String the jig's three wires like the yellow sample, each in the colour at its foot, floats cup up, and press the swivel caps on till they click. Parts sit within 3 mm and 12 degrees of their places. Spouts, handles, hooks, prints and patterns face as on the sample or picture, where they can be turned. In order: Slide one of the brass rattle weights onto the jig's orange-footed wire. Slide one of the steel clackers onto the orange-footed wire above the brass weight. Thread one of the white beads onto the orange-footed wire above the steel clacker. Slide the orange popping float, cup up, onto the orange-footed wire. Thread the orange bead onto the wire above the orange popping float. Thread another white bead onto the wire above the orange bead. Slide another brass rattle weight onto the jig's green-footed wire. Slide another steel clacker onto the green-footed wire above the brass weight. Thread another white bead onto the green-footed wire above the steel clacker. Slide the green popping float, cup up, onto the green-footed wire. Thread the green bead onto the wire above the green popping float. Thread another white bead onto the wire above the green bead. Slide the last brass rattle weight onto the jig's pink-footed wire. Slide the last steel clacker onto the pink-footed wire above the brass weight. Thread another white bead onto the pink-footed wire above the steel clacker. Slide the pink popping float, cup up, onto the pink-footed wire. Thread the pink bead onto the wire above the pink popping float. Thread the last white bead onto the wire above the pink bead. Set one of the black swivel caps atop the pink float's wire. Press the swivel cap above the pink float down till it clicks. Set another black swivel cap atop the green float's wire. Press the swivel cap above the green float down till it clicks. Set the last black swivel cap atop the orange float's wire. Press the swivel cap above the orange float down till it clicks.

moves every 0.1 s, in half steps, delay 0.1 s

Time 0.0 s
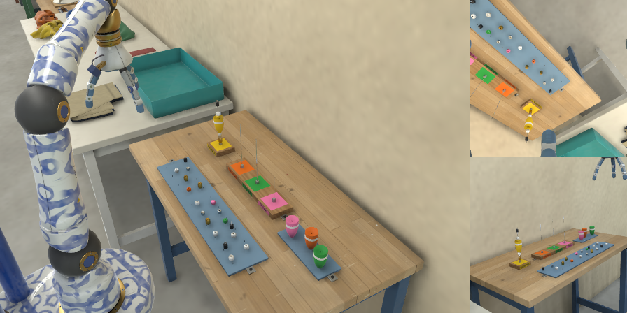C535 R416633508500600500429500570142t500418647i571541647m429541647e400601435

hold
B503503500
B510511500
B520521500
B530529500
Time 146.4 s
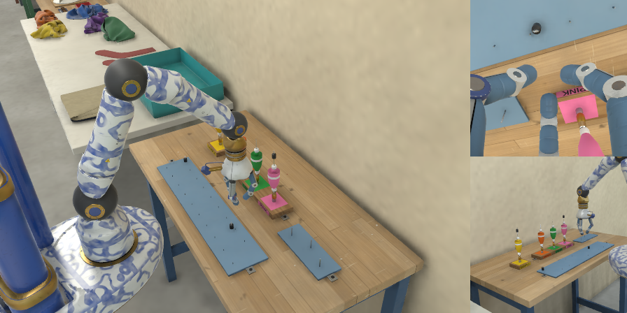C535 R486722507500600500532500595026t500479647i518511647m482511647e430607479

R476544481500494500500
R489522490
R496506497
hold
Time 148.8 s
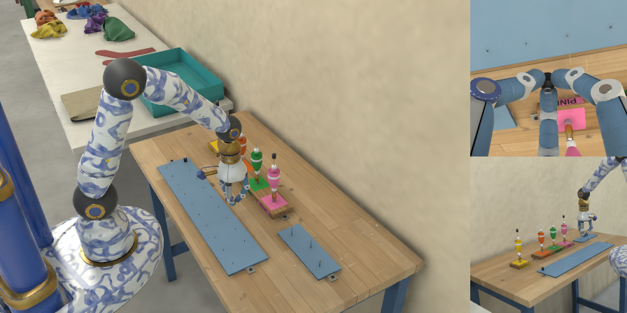C535 R484722509501600500523500597007t500487646i510505647m490506646e429607480

R528430566500488500500
R528432566500486500500
R528432566500486500500
R529432566500488500500
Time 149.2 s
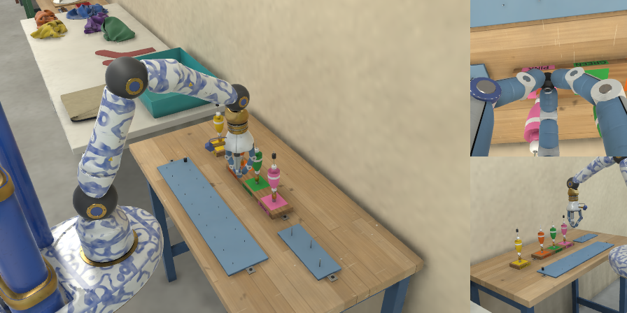C535 R490707523500600500514500599007t500487646i510505647m490506646e429607483

R531436569500488500500
R533442571502488500500
R534452579502490500500
R534464581500492500500
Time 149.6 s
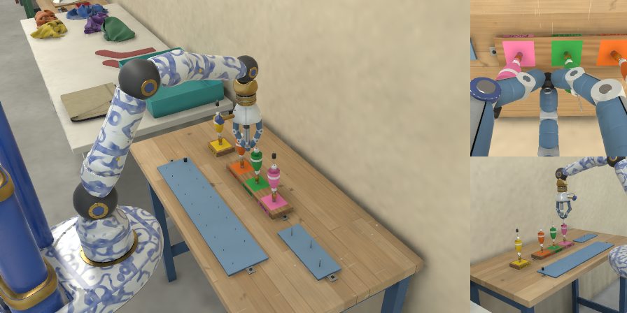C535 R497691540500600500504500600007t500487646i510505647m490506646e435611488

R529482568500494500500
R522496547500496498500
R513500524
hold
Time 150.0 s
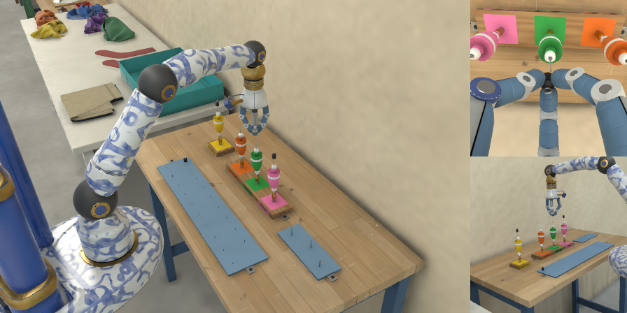C535 R502687553500600499500501600007t500487646i510505647m490506646e443619497

R502502500502500500500
R500500500
R500502500
R500514500503500496500t500510496i487494493m511492493
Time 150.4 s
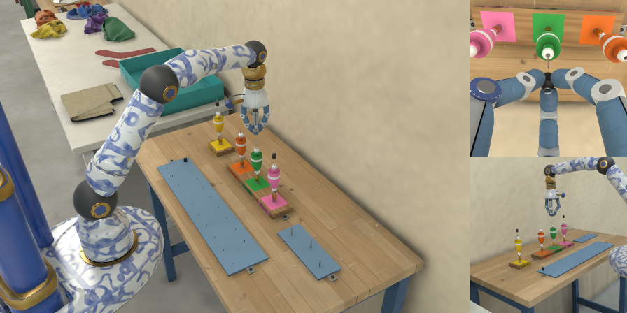C535 R503688554500600500500500600007t500487646i510505647m490506646e443620498

R500526500505500495500t500509495i488494493
R500526500
R500522500500500498500t500509495i489494493
R500518500500500498500t500509496m511493494
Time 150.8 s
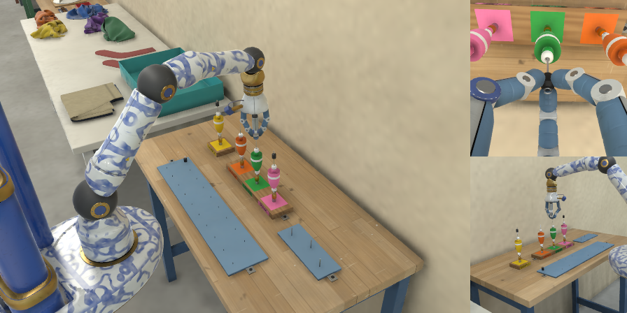C535 R503692554502600502500498600007t500487646i510506647m490505646e443619497

R498512500t500507497i492496495m508495495
R500506500t500502499i497499499m503498499
Rt500499500i501500500m499500500
Ri501500500m499500500
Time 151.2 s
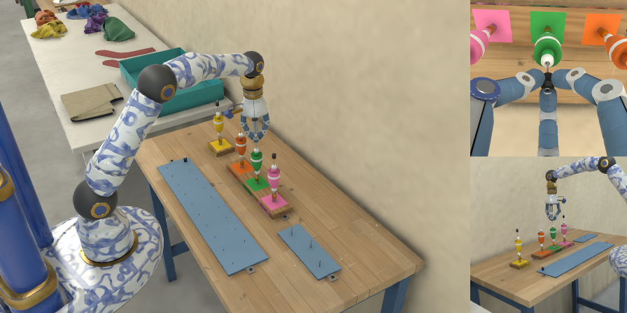C535 R503695554503600502500498600009t500487646i510506647m489506647e443619497

Rt500498500i501501500m499501500
Rt500498500i502501500m498501500
Rt500498499m498501499
Rt500499500i503502500m498502500
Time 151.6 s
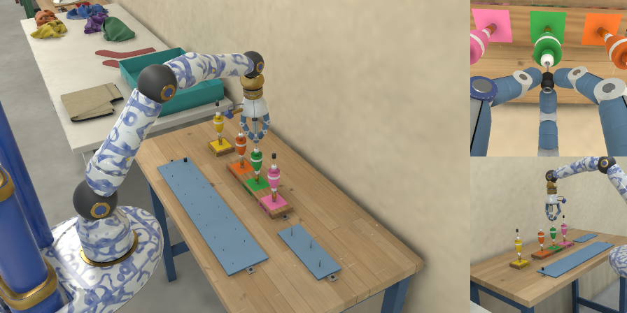C535 R503695554503600502500498600013t500484647i512507647m488507647e443619497

hold
Rm499501500
R500502500t500498500i503501500m497502500
R500510500498500502500t500492500i507504500m493504500
R500518498497500504500t500487500i511507500m488507500e514510500
